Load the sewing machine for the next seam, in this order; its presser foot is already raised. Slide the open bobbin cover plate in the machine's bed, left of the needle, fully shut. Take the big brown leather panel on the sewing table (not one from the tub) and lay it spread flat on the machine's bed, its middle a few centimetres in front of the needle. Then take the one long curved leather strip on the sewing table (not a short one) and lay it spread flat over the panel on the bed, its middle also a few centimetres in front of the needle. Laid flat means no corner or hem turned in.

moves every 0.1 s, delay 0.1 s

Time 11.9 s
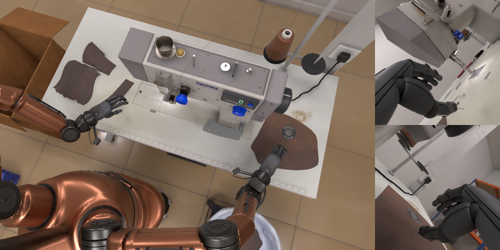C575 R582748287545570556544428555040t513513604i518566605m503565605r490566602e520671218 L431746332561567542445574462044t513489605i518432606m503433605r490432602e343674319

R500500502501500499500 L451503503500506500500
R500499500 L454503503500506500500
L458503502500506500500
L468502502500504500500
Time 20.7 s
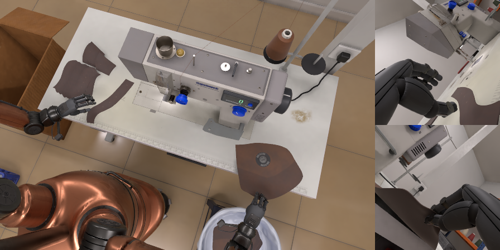C575 R564746245541562567532421553000t513531605i518540605m503540606r489538602e516667195 L400748333566567534440574470044t513489605i518432606m503433605r490432602e322667309

hold
R500500500500499500500
hold
hold
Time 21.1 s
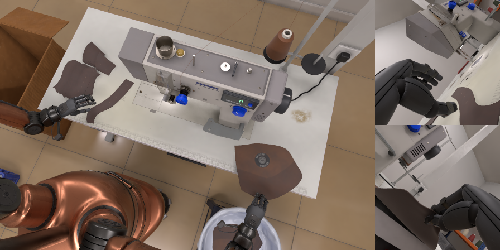C575 R564746245541562567532421553000t513531605i518540605m503540606r489538602e516666194 L400748333566567534440574470044t513489605i518432606m503433605r490432602e322667309

R488500503500497500500
R475500507500494500500
R463500512500491500500
R454500514500488500500
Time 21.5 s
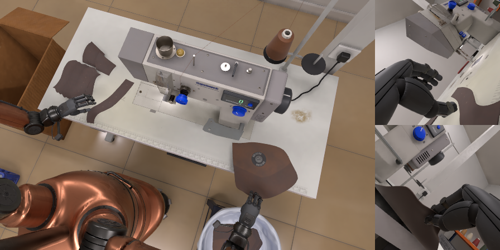C575 R557746247537562570529421555000t513531605i518540605m503540606r489538602e516665194 L400748333566567534440574470044t513489605i518432606m503433605r490432602e322667309

R449500516500486500500
R448500517500486500500
R448500517500486500500
R449500516500486500500
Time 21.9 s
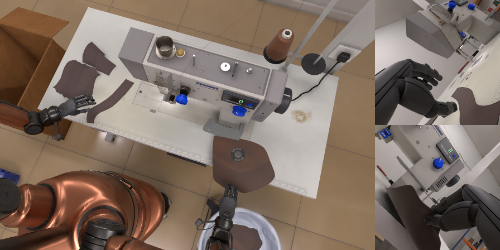C575 R535746254523562575517421559000t513531605i518540605m503540606r489538602e515663196 L400748333566567534440574470044t513489605i518432606m503433605r490432602e322667309

R449500516501486500500
R449501517501487501500
R448501518500487501500
R448501518500487500500e504508507
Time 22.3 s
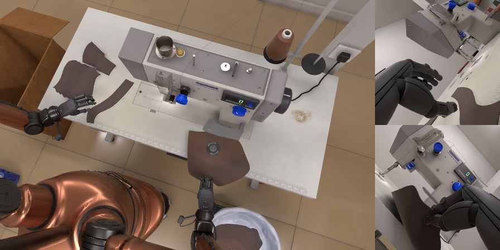C575 R512746262508561579506421561000t513531606i518540605m503540606r489538602e516664199 L400748333566567534440574470044t513489605i518432606m503433605r490432602e322667309

R449502518501487500500
R451504518501488500500
R460511516502491500500
R471519514502494500500
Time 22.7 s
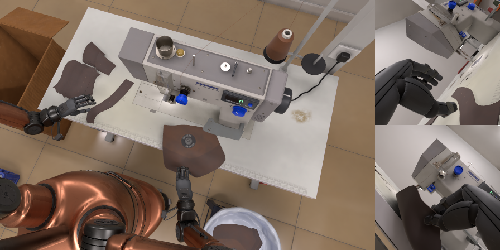C575 R490748270494560580495420560000t513531606i518540605m503540606r489538602e519668203 L400748333566567534440574470044t513489605i518432606m503433605r490432602e322667309

R483522510502497501500
R491519507502499501500
R496511504
hold
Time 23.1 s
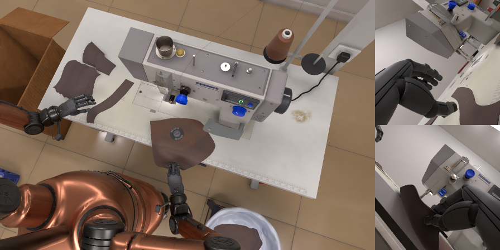C575 R483756274490557581493418557000t513531606i518540605m503540606r489538602e522682206 L400748333566567534440574470044t513489605i518432606m503433605r490432602e322667309

hold
hold
hold
hold
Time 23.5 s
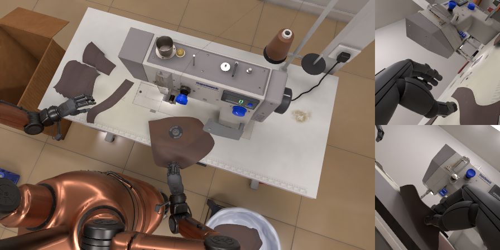C575 R483756274490558581493418557000t513531606i518540605m503540606r489538602e522683207 L400748333566567534440574470044t513489605i518432606m503433605r490432602e322667309

R500500500
hold
hold
hold
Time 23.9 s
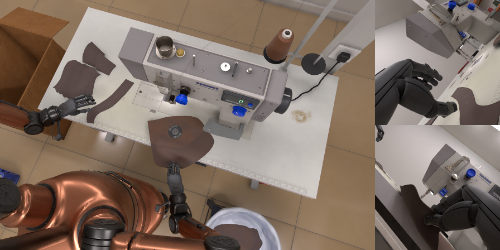C575 R483756274490558581493418557000t513531606i518540605m503540606r489538602e522683207 L400748333566567534440574470044t513489605i518432606m503433605r490432602e322667309

hold
hold
hold
hold
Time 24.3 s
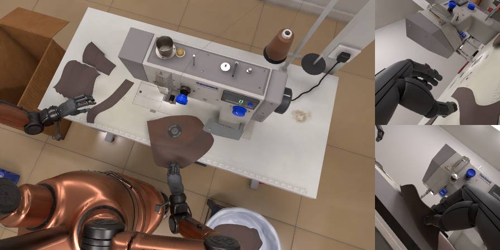C575 R483756274490558581493418557000t513531606i518540605m503540606r489538602e522683207 L400748333566567534440574470044t513489605i518432606m503433605r490432602e322667309

hold
hold
hold
hold
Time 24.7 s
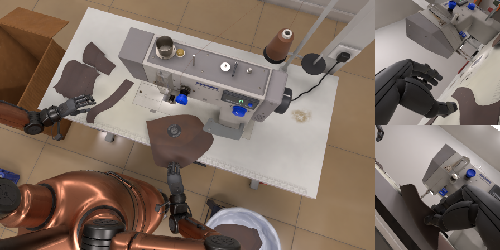C575 R483756274490558581493418557000t513531606i518540605m503540606r489538602e522683207 L400748333566567534440574470044t513489605i518432606m503433605r490432602e322667309

hold
hold
hold
hold
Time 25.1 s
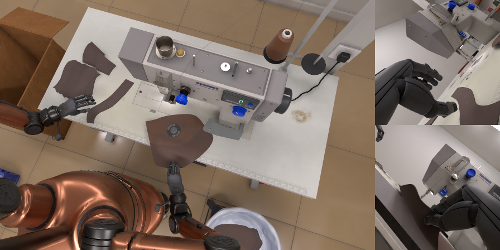C575 R483756274490558581493418557000t513531606i518540605m503540606r489538602e522683207 L400748333566567534440574470044t513489605i518432606m503433605r490432602e322667309

hold
hold
hold
hold
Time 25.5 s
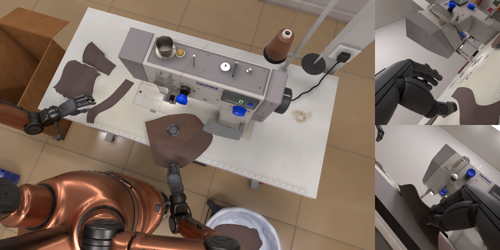C575 R483756274490558581493418557000t513531606i518540605m503540606r489538602e522683207 L400748333566567534440574470044t513489605i518432606m503433605r490432602e322667309

hold
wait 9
R500499500
R500498500t505540476i497479488m502490493r500503500
Rt502520491i499496497m501502498r500507500
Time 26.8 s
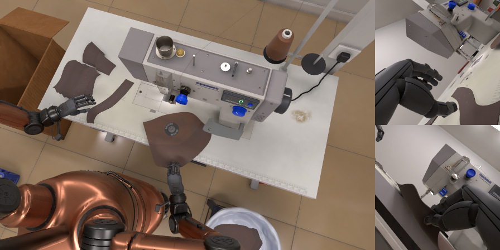C575 R483756274490558581493418557000t513531606i518540605m503540606r489538602e522683207 L400748333566567534440574470044t513489605i518432606m503433605r490432602e322667309

Rt500497498i500513501m500514500r499515500
Rt499491499i500514500m501512499r500515500
R500500498t499487500i500515499m501515500
R502499489t499491500i500508499m500507500r501506500
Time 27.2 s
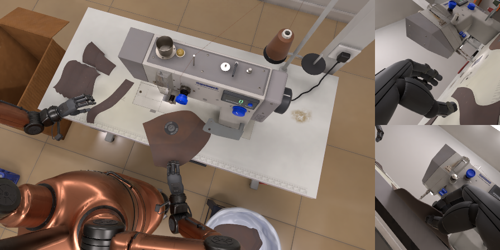C575 R483756274490558581493418557008t513530604i518550605m503550605r489551602e522683207 L400748333566567534440574470044t513489605i518432606m503433605r490432602e322667309

R503498478498500500500t500497500i500503500r500503500
R503496474497500499500
R502492478497500499500i500499500m500499500
R502487498497500500500i500499500
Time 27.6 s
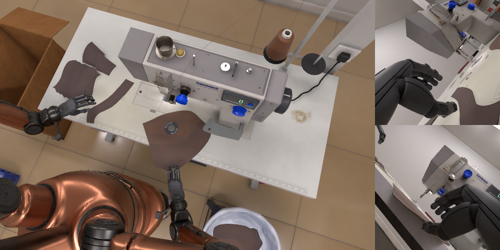C575 R484755267491560580493420559024t512521604i518558605m503557605r489557602e521679203 L400748333566567534440574470044t513489605i518432606m503433605r490432602e322667309

R502485522496501500500
R504491540495503500500
R505498549495504499500
R506501550495504499500
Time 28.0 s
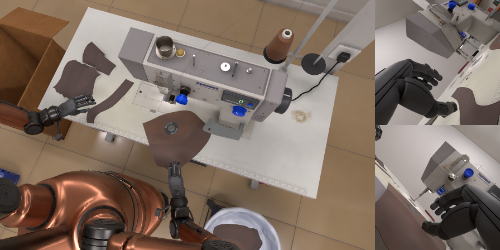C575 R486751273492564576494423564023t513521604i518557605m503556605r489557602e520671207 L400748333566567534440574470044t513489605i518432606m503433605r490432602e322667309

R506502546495504500500
R504501535496504500500
R502500523497503499500
R501500512
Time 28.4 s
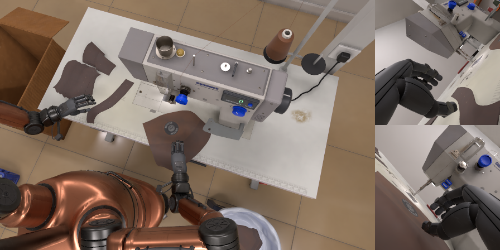C575 R488752292496570572497428570023t513521604i518557605m503556605r489557602e520671219 L400748333566567534440574470044t513489605i518432606m503433605r490432602e322667309

R501500504
hold
hold
R511501505
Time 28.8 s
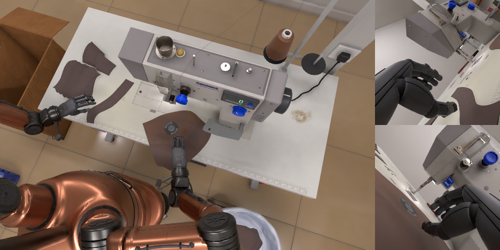C575 R488752295498571571497429571023t513521604i518557605m503556605r489557602e520670221 L400748333566567534440574470044t513489605i518432606m503433605r490432602e322667309

R522503510499500500500
R526507513498500500500
R523509513498500500500
R514511510498500500500
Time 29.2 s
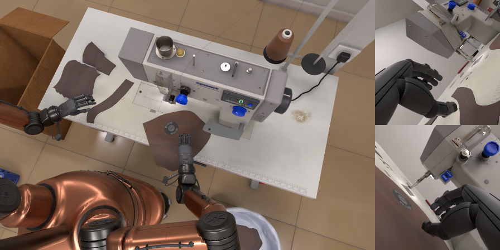C575 R496754299498572570498430572023t513521604i518557605m503556605r489557602e519670222 L400748333566567534440574470044t513489605i518432606m503433605r490432602e322667309

R505512507
R500508506
R499505508
R497503517t500492502
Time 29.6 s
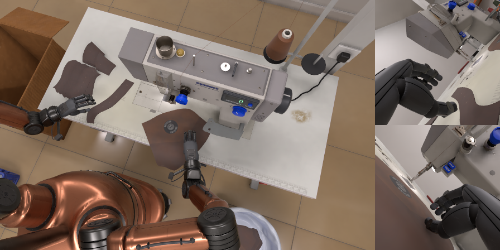C575 R500758302498573569497431573016t513528603i518557605m503556605r489557602e520673225 L400748333566567534440574470044t513489605i518432606m503433605r490432602e322667309

R496502527t499490502
R495502535t499489503
R494502540t499488503
R493503541t500487503
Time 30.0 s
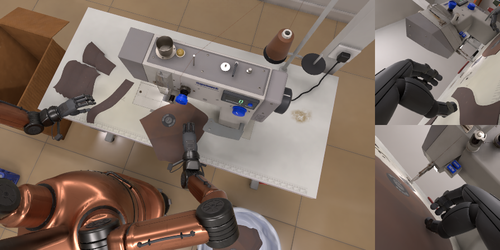C575 R498757312498573569497431573016t513528603i518557605m503556605r489557602e519674231 L400748333566567534440574470044t513489605i518432606m503433605r490432602e322667309

R493503541t500486502
R494503540t500485502
R494504536t500485502
R495504526t500485502
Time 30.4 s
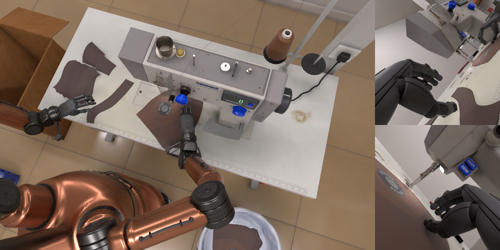C575 R496757330498573569497431573018t513526604i518557605m503556605r489557602e517677242 L400748333566567534440574470044t513489605i518432606m503433605r490432602e322667309

R497504516t500485502
R499502509t499485502
R499498504t499485502
R500492501t499485501
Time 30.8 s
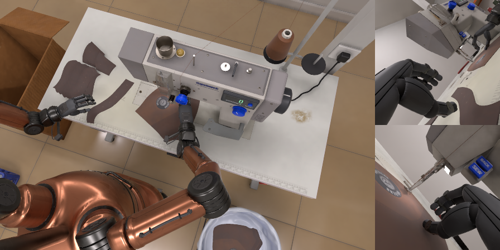C575 R495757338498573568497431573021t513523604i518557605m503556605r489557602e515678247 L400748333566567534440574470044t513489605i518432606m503433605r490432602e322667309

R500488500t499488501
R500490499t500493500
Rt500506499
Rt501511499
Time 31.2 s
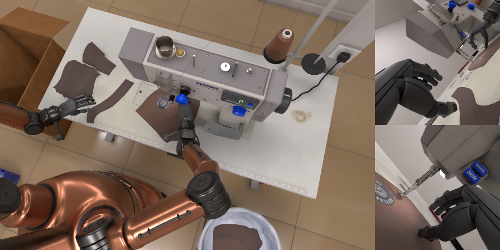C575 R495753338498573568497432573034t512510606i518557605m503556605r489557602e514675246 L400748333566567534440574470044t513489605i518432606m503433605r490432602e322667309

Rt501511499
R499499498
R494497489501500500500
R489495478
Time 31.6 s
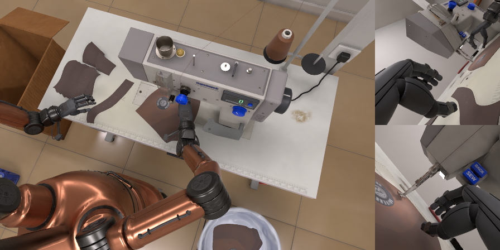C575 R494753338498573568497432573023t513521605i518557605m503556605r489557602e514675246 L400748333566567534440574470044t513489605i518432606m503433605r490432602e322667309

R483493465502500500500e505494482
R480492457504500500500
R482491451504500501500
R488489449504500501500 L501501501
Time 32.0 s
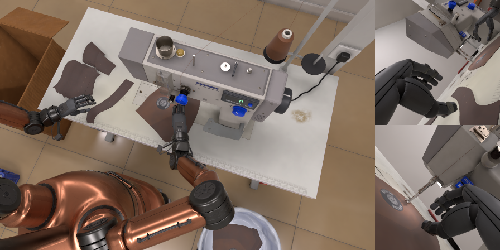C575 R488750324498571571498429571022t513522605i518557605m503556605r489557602e516672239 L400748333566567534440574470044t513489605i518432606m503433605r490432602e322667309

R502489450503503500500 L506507504498500503500
R516489451501507500500 L512513506497500505500
R527489454501508500500 L510516505497500505500
R532489458501507500500 L505517502498500504500
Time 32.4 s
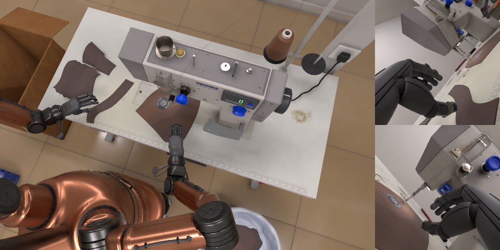C575 R488745303502568573502427568022t513522605i518557605m503556605r489557602e518667226 L403751335564570532437571468044t513489605i518432606m503433605r490432602e325668311

R535490461501507500500 L500511499
R539491464501507500500 L498506495
R543492468501507500500 L496503488t500508501
R545492471501506500500 L493502480500500499500t500510501
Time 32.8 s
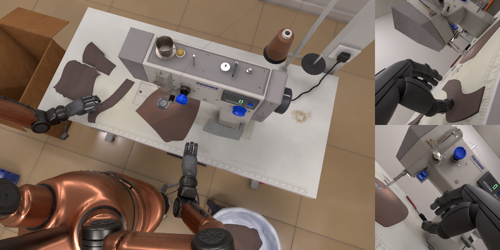C575 R503740286510567574509426566022t513522605i518557605m503556605r489557602e515658212 L404755334561573531435569467036t512481604i518432606m503433605r490432602e326671312

R547493474501505500500 L491502474501500498500t500512501
R548493476501505500500 L490503473501500498500t501513501
R548493477501505500500 L493503480t501515501
R548493476501505499500 L495502488t501516500
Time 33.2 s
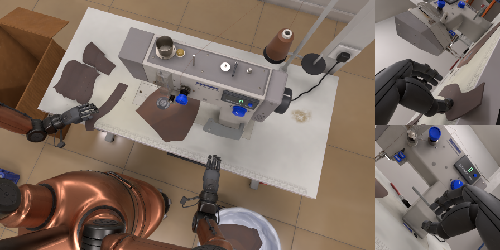C575 R524737274516566574514425564022t513522605i518557605m503556605r489557602e512653205 L401755325563571532437570468036t512481604i518432606m503433605r490432602e322672311

R547494477501505499500 L497497494500500500500t502518500
R543494480501505500500 L498491498500500499500t502519500
R533495484500504500500 L499485499t502517500
R522497489500503500500 L499483499501500499500
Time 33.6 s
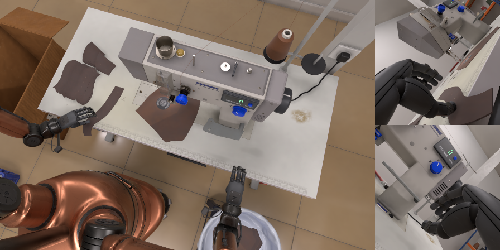C575 R544734264522564573519423562022t513522605i518557605m503556605r489557602e511652202 L399753322563570532437571468046t513491604i518432606m503433605r490432602e321671309

R511498494 L500488499t499497500
R504499498 Lt499490500
Lt499489500
hold
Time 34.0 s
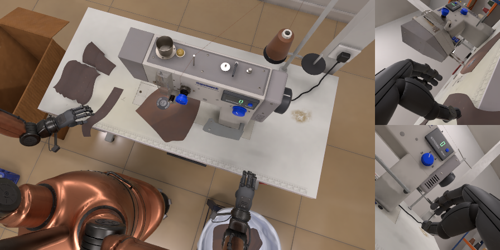C575 R550734261523564573520423561022t513522605i518557605m503556605r489557602e511653201 L399748322564570533438572469051t513496604i518432606m503433605r490432602e321667308

L498500499
L492500490
L486500480500500499500
L483500474501500497500
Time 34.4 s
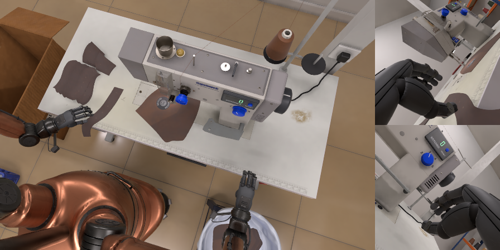C575 R550734261524564573520423561022t513522605i518557605m503556605r489557602e511653201 L398748320564570533438572469045t513490604i518432606m503433605r490432602e320667307

L482500474502500496500
L481500474502500496500
L482502475502500495500
L486511482503500495500
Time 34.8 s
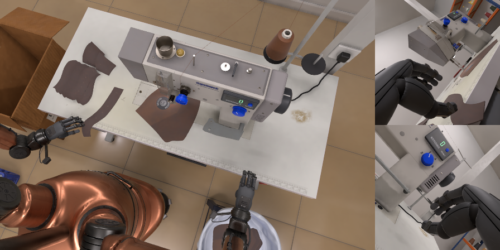C575 R550734261524564573520423561022t513522605i518557605m503556605r489557602e511653201 L390748309567566534441575470045t513490604i518432606m503433605r490432602e312670304

L490520489503500495500
L495525494502500495500
L498525497502500495500
L498525499502500495500
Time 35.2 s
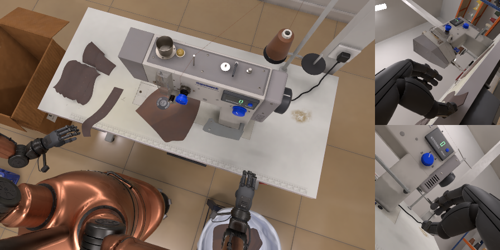C575 R550734261524564573520423561022t513522605i518557605m503556605r489557602e511653201 L386755303572559537448581473045t513490604i518432606m503433605r490432602e307683302

L499523501502500495500
L505514506
L511504512
R500500500 L514496516
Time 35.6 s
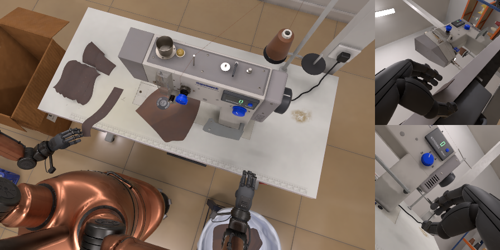C575 R550733261524564573520423561022t513522605i518557605m503556605r489557602e511653201 L387764304576553538453585475045t513490604i518432606m503433605r490432602e306696303

L514493517
L509495511
L503498503
L500499500501500500500
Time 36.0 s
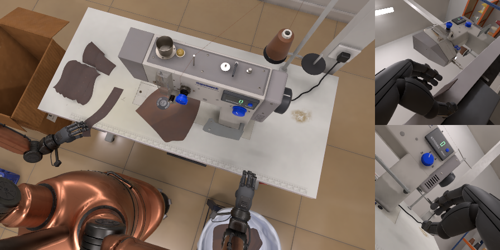C575 R550734261524564573520423561022t513522605i518557605m503556605r489557602e511653201 L392762310576553538453585475044t513490604i518432606m503433605r490432602e310694306

hold
Lt500495500i500505500m500505500r500505500
hold
Li500505500m500505500r500505500
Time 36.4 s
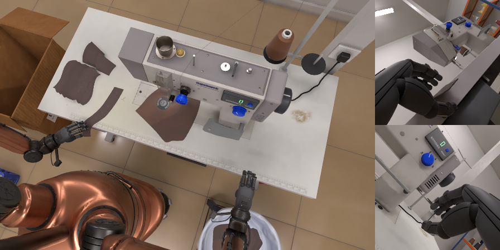C575 R550734261524564573520423561022t513522605i518557605m503556605r489557602e511653201 L392762310576553539453585476043t513489604i518433606m503434605r490433602e310694306

Lt500496500i500506500m500505500r500506500
Lt499496500i500506500m500505500r500506500
Lt499496500i500506500m500505500r500506500
Lt500496500i500506500m500506500r500506500
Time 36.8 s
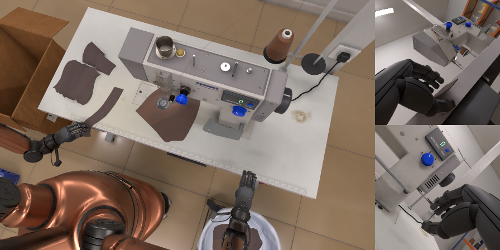C575 R550734261524564573520423561022t513522605i518557605m503556605r489557602e511653201 L392762310576553539453585476030t513483604i518441606m503441605r490441602e310694306

Lt500496500i500506500m500506500r500506500
Lt500496500i500506500m500506500r500506500
Lt500496500i500506500m500506500r500506500
Lt500495500i500506500m500506500r500506500
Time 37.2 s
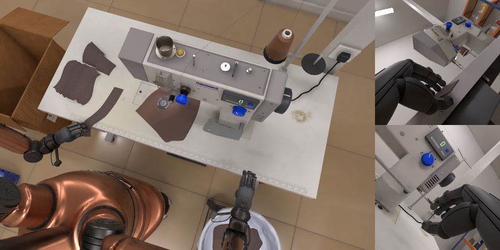C575 R550734261524564573520423561022t513522605i518557605m503556605r489557602e511653201 L392762310576553539453585476018t513479604i518448606m503448606r490448603e310694306

Lt500495500i500507500m500506500r500506499
Lt500495500i500507499m500506499r500507499
Lt500495500i500507498m500506499r500506500
Lt500495500i500506498m500505500r500505500
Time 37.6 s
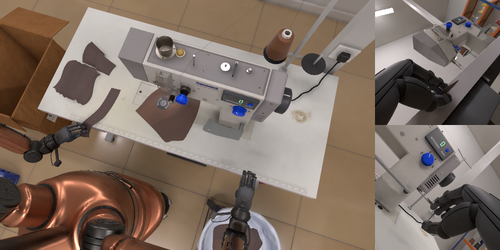C575 R550734261524564573520423561022t513522605i518557605m503556605r489557602e511653201 L392762310576553539453585476005t513474605i518456606m503455606r489455602e310694306

Lt500495500m500505500r500505500
Lt500494500
Lt500492499
Lt501488497i499504499m500504498
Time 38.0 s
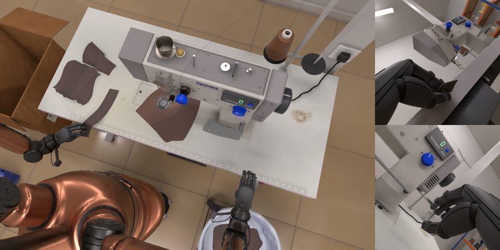C575 R550734261524564573520423561022t513522605i518557605m503556605r489557602e511653201 L392762310576553539453585476000t513471606i518459605m503459606r489461602e310694306

Lt503471487i498514494m501510495
Lt506459474i497523487m502515491
Lt507455469i497526484m502516490
L501498500
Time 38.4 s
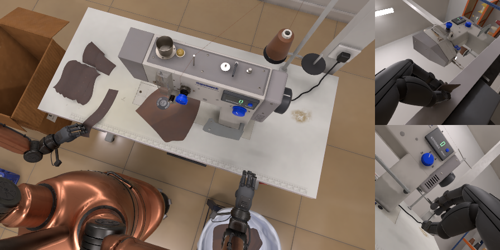C575 R550734261524564573520423561022t513522605i518557605m503556605r489557602e511653201 L392762310576553539453585476000t513470605i517460605m504460606r489462602e310694306

L505489498
L510480496
L511478496
L509481497
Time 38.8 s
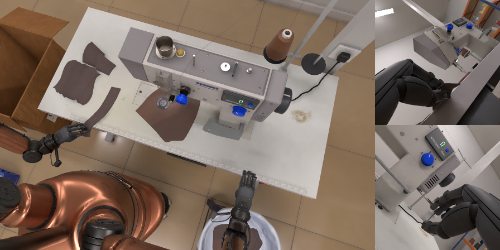C575 R550734261524564573520423561022t513522605i518557605m503556605r489557602e511653201 L395756309576553539453585476000t513469605i518458605m503460606r489462602e310691306

L505489498
L502496499
hold
hold
L512497499499499501500
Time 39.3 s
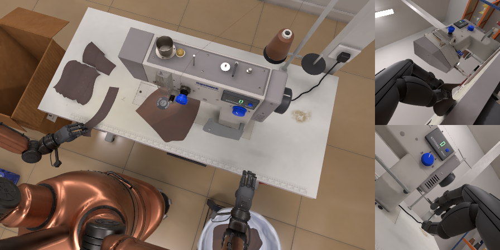C575 R550734261524564573520423561022t513522605i518557605m503556605r489557602e511653201 L397752309575553539453585476000t514469605i518458605m503460606r489462602e311688306

L525495497499498502500
L539492498499497503500
L548491501498496503500
L552491507497494503500
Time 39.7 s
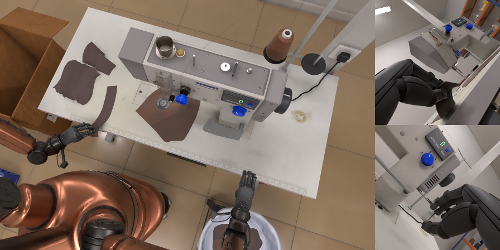C575 R550734261524564573520423561022t513522605i518557605m503556605r489557602e511653201 L406751308573555540451583474000t515467605i518458606m503462605r489462602e316690310

L551493514497492504500
L550494520497492504500m501509494
L550495524498492503500
L550496523498492503500
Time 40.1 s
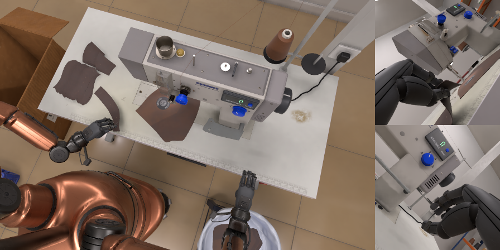C575 R550734261524564573520423561022t513522605i518557605m503556605r489557602e511653201 L428748314566561544450579466000t515467605i518457606m504466603r489462602e332695318

L550499520497492503500
L550502515497493503500
L551504512497493503500
L551506509497493503500
